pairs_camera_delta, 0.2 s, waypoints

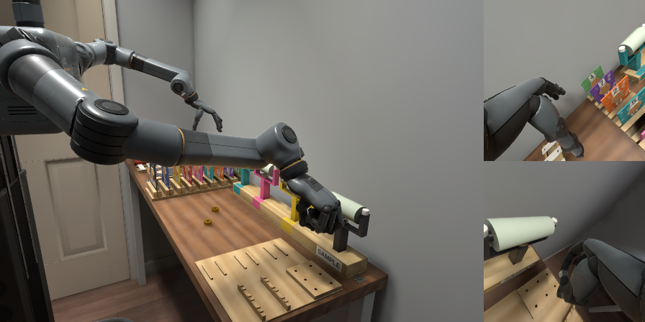R 170 159 692, -1 96 29, 77 19 -61, 3, tips 17 32 107, 25 56 109, 6 45 64, -13 42 57. L -155 -139 1373, -2 96 29, -95 7 -30, 96, tips 17 13 122, 29 -106 123, 6 -107 125, -18 -107 121. Base. Camera 476, 2 -96 -29

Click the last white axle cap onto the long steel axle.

R: position x=+21 y=-80 z=+59 rotation rx=+0.5 ry=-23.3 rz=-6.7 grip=-3 thumb thumb_x=+1 thumb_y=+6 thumb_z=-3 index index_x=-1 index_y=-8 index_z=-4 middle middle_x=+0 middle_y=+0 middle_z=+0 ring ring_x=+0 ring_y=-1 ring_z=+0 | L: position x=-1 y=+0 z=+1 | base forward=+0 left=+0 turn_left=+0.0
